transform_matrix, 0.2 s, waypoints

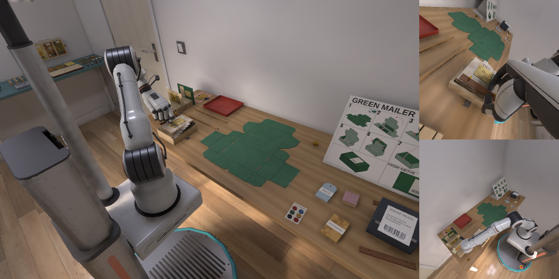R 423 397 74, 1 0 -100, -1 -100 0, 5, tips 24 47 155, 25 83 157, 9 64 89, -14 61 80, -31 59 72. Base. Camera -173 -557 749, 55 58 -60, 67 -74 -10
matrix: 1.000 -0.009 0.007 0.423 -0.009 -1.000 -0.005 0.397 0.007 0.005 -1.000 0.074; gripper: 0.005; thumb: 0.024 0.047 0.155; index: 0.025 0.083 0.157; middle: 0.009 0.064 0.089; ring: -0.014 0.061 0.080; little: -0.031 0.059 0.072
base: 0.000 0.000 0.000

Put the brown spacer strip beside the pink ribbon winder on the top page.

matrix: 1.000 -0.009 0.006 0.423 -0.009 -1.000 -0.005 0.397 0.006 0.005 -1.000 0.074; gripper: 0.007; thumb: 0.024 0.045 0.155; index: 0.026 0.083 0.156; ring: -0.014 0.061 0.079; little: -0.030 0.059 0.073
